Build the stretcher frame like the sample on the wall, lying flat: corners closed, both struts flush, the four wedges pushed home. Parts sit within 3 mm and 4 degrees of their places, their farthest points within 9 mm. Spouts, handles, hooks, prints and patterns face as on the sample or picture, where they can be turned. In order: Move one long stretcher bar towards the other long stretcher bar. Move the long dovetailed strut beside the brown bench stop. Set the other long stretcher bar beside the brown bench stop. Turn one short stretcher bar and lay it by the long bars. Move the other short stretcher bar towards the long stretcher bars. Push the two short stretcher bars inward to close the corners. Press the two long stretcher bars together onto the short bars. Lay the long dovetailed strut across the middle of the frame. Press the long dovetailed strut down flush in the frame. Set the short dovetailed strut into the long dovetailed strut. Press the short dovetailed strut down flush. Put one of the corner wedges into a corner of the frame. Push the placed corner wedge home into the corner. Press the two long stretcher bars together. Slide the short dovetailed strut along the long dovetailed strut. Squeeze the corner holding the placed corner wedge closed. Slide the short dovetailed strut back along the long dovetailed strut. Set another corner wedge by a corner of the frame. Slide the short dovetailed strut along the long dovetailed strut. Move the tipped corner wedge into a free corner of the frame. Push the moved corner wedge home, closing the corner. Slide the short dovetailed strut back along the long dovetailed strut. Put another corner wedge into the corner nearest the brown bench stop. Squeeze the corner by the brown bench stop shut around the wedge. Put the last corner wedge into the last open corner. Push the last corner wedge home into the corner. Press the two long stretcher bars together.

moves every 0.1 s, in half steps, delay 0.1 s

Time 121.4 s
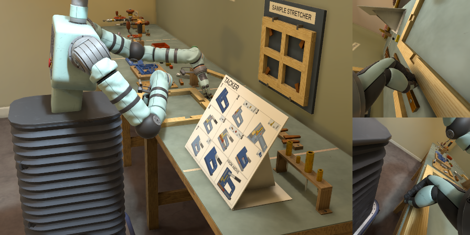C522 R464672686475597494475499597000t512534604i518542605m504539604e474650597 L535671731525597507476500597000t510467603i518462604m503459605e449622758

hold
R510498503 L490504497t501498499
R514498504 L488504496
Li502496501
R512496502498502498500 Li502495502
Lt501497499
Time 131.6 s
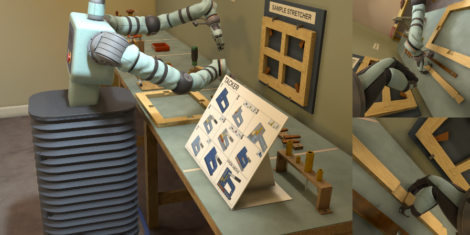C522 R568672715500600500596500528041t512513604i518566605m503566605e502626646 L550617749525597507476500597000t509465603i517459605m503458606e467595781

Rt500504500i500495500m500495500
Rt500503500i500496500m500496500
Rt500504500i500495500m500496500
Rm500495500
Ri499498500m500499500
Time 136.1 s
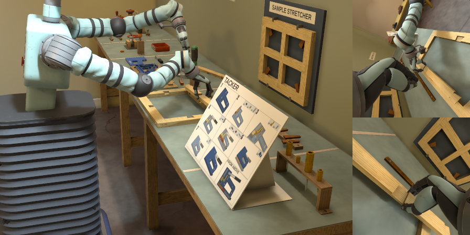C522 R527660703500600500596500528026t510519604i516557605m503558605e464624633 L509617737525597507476500597000t509465603i517459605m503458606e426595768

hold
hold
hold
hold
R480496497 L492500499500492500500
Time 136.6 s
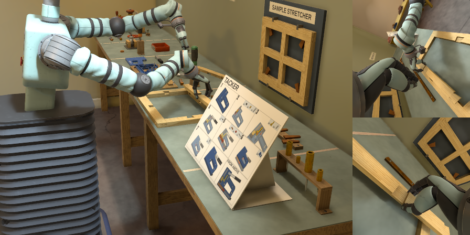C522 R527660703500600500596500528026t510519604i516558605m503558605e464624633 L509617737525597507476500597000t509465603i517459605m503458606e426595768

R462500498502498500500 L486508502500484502500t500501500i500499500m500499499
R443504500504496503500e487530478 L481516505499476504500t500505501i500494501m500495500
R427508499506494503500t505529490i501481494m500489496e491530468 L478522509497470504500
R421510499506494503500e488532470 L476524511497466504500t500507501i500492500m500493500
R425508499504494503500 L474526510497464506500t501503501i500496500m500497500
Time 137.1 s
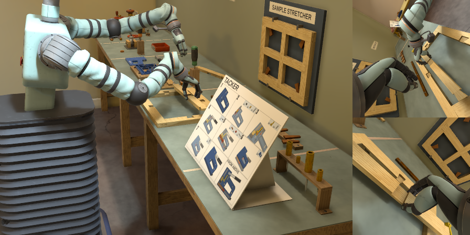C522 R513661703499600504595500531026t511519604i517558605m503558605e461631628 L505622739521597510456500590003t509469604i517454606m503453606e421598773

R443506500502496502500 L475526508497464506500t502505500i500494500m500495500
R462504500502498502500 L476526511495464505500t502502500i500497500m500498500
R480500499502498502500 L476526511495464503500t502504500i500495500m500495500
L476526511495464503500t501501500i500498500m500498500
R498496498 L476526511495464503500t501505500i500495500m500495500
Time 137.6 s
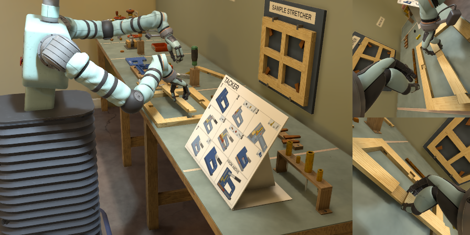C522 R502663704497600506594500534026t512519604i518557605m503558605e457638624 L498630743512598513428500569015t511475605i517448605m503447606e412601781

L476524509495464503500t501502500i500498500m500498500
L475526508495464503500t501505500i500495500m500495500
L474526510495464503500t501502500i500498500m500498500
L476526513495464503500t501505500i500495500m500495500
L476524511493464503500t500502500i500498500m500498500
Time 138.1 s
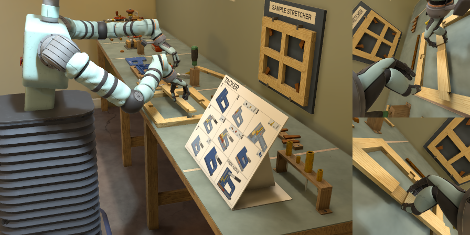C522 R502663704497600506594501534026t512519604i518557605m503558605e457638624 L491638746505599511408500540024t513479605i517443605m503442606e404602785

L474526510494464501500t500505500i500495500m500495500
L474526510496464501500t500502500i500498500m500498500
L476526511496464501500t500505500i500495500m500495500
L476524511494464501500t500502500i500498500m500499500
L476524511494464499500t500505500i500495500m500495500
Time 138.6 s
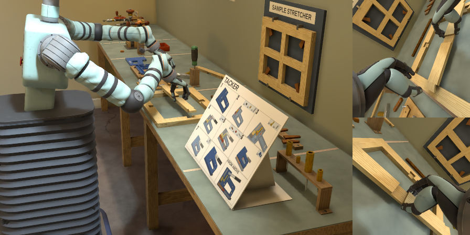C522 R502663704497600506594501534026t512519604i518557605m503558605e457637624 L485645749501600507400500509033t513483605i517438605m503438606e399605787

L474526510494464499500t500502500i500499500m500498500
L475526508494466499500t500505500i500495500m500495500
L478522509496468499500t500502500i500498500m500499500
L483516508498474500500t500504500i500496500m500497500
L488510502498484500500
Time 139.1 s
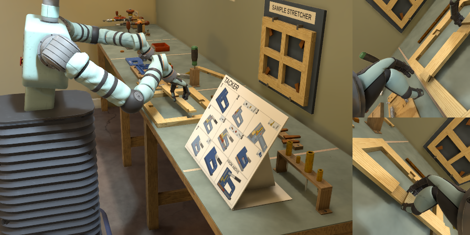C522 R502663704497600506594501534026t512519604i518557605m503558605e457637624 L479653753500600501403500476043t512488605i518432605m503432606e394608788

L492504499498492500500
hold
hold
R498506498500506500500e502498500
R496516497500510498500e504498499
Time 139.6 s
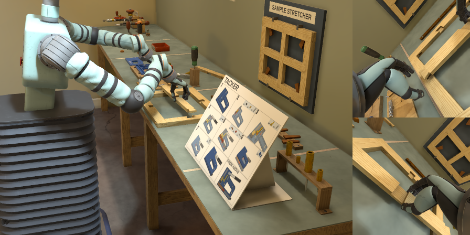C522 R502664704497600506594501534026t512519604i518557605m503558605e457637624 L478655753500600500405500469048t512491605i518430605m503431606e393610788

R498520498e505496497
R498516498e505494497
R498508498502502500500e504494499
hold
R498496498500500500500
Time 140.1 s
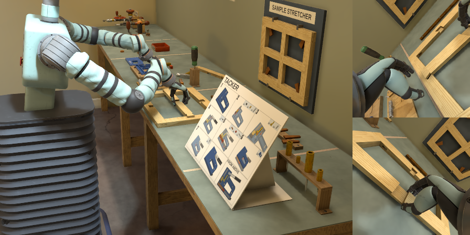C522 R502668704498600506596500529026t512519604i518557605m503558605e458637623 L478655753500600500405500469048t512491605i518430605m503431606e393609788

Rt505529489
Rt504522493i499486495m500492497
Rt501508499i500495499m500497499
Rt500499500i500501500m500501500
Rt500499500i500501500m500501500
Rt500499500i500502500m500502500
Rt500499500i500502500m500503500
